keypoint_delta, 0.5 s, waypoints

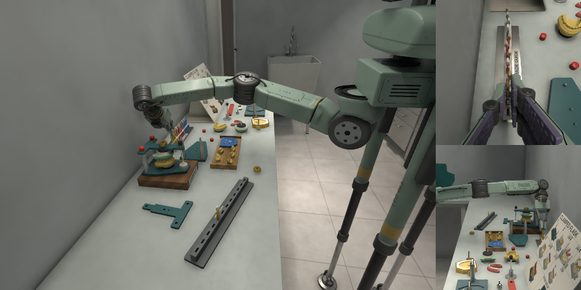R -235 404 909, 14 76 63, 98 0 -22, 6. Base. Camera 503, -3 48 88, 100 5 0

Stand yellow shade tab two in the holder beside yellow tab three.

R500512500505500499494500502 B500500500
